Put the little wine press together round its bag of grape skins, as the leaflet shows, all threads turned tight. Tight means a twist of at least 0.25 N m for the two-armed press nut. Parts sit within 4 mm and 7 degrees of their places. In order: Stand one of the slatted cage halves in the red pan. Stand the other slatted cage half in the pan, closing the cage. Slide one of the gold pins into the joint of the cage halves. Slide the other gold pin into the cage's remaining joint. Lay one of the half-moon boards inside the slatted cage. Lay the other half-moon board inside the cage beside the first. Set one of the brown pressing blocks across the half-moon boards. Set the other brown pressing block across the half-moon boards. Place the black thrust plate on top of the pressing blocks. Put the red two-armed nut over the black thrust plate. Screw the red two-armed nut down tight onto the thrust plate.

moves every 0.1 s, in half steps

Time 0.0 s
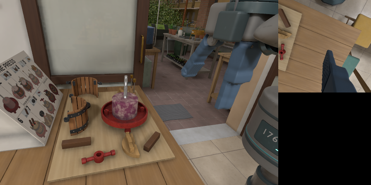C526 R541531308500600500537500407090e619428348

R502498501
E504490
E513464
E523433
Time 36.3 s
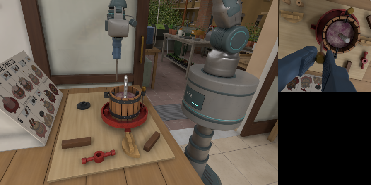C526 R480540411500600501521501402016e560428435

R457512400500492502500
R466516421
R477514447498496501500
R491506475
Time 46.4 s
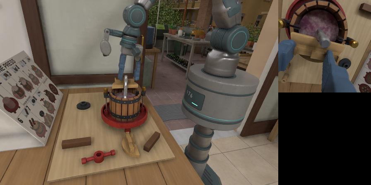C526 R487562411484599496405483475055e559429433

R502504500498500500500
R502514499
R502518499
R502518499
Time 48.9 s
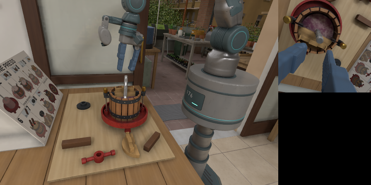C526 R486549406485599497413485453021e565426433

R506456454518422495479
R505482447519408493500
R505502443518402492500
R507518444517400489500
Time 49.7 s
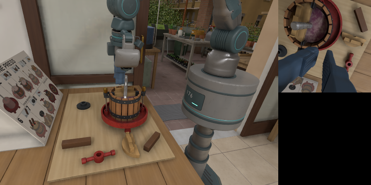C526 R488557382497600509538509408014e557435417

R506580445510400482500
R507594445508402481500
R506606448505408481500
R506612461503424485500
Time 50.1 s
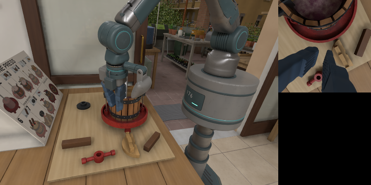C526 R489579370503599515590504456014e547451404

R504610472500444488500
R503590486499468494500
R503564495499486498500
R502530499
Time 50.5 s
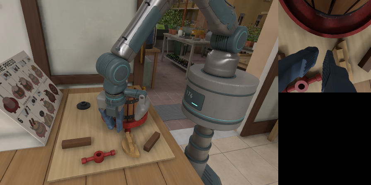C526 R489597367504598517597500477014e540465396

hold
hold
hold
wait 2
R501498504
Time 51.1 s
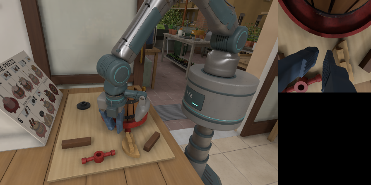C526 R489598367504599516597500476014e540465396

hold
hold
R500496502
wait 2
R500518502
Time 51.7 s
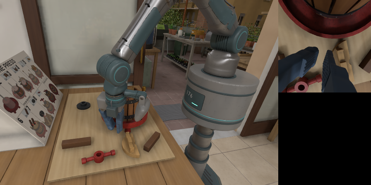C526 R489598367504599516597500476014e540465396

R500540502
R502550501
R502546501
R507530496500498500500
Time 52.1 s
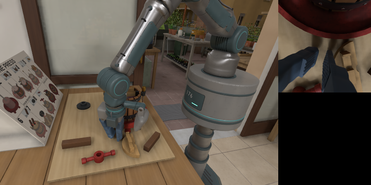C526 R489608367504599517597500476014e537472394

R516516492
R525504486
R527498483
R519492487
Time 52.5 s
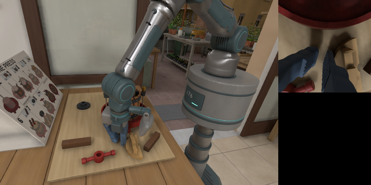C526 R494610363504598517597500477014e539473391

R511486495
R504468501
R500450502
R500444502
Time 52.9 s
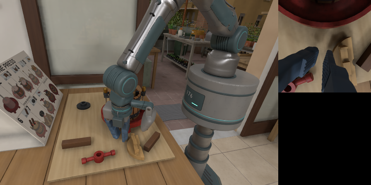C526 R495602363504599517597500477014e541469392

R500452502
R501472504
R501488504
hold
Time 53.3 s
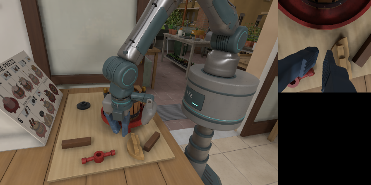C526 R494597363504599517597500477014e543465394

hold
R504472501498508500500
R508448498496516501540
R514442492491534505540
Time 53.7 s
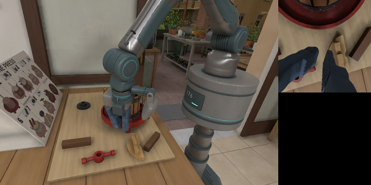C526 R495591362504599514595500468015e544461395

R521456485485554507540
R527480481481572507540
R533504478480584504520
R535528474477588500500
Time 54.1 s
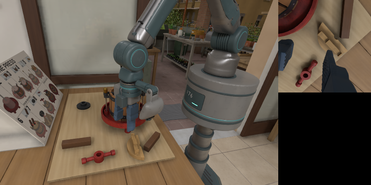C526 R502589357504600498563496423065e548453398

R532542475477584495500
R526542484482568495500
R519532489486548496500
R510516495492524497500
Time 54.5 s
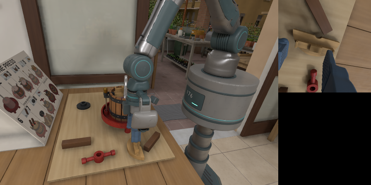C526 R506597354503599485523484404065e547455398

hold
hold
hold
R503506505
R503514507
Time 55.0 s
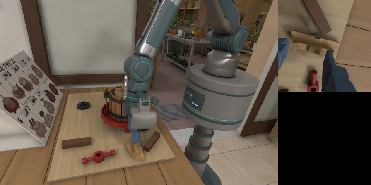C526 R506598354503599484522484404065e546456398

R501522506
R501524506
R501518506
hold
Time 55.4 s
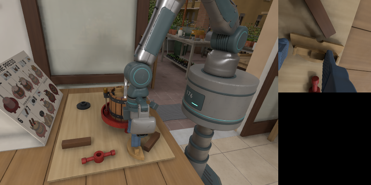C526 R506603355503599484522484404065e544459397

hold
R502496500500500500483
hold
hold
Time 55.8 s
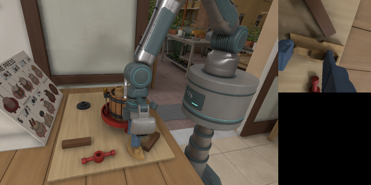C526 R506603354503599484522484404055e544459397

hold
hold
R502498502500500500493
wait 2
R501470504500498500500
R501442504
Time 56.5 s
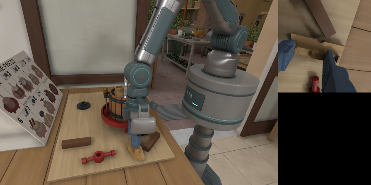C526 R506601355504599484523484404055e545458397

R501420506500496500500
R500414510500490500500
R498408518502482500500
R495406526502474501500
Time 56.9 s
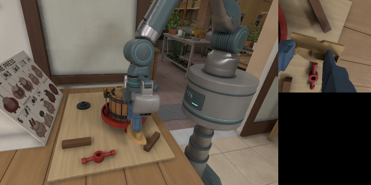C526 R506583356504599485530484406055e552446404

R492402537503462503500
R492400550503450503500
R490406564504434502500
R485418575504420500500
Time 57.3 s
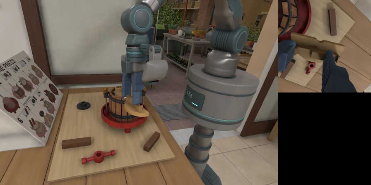C526 R504563366506599489563487423055e559436414

R483448584506408499500
R482478591504402499500
R481506591502400496500
R484524587502404493500
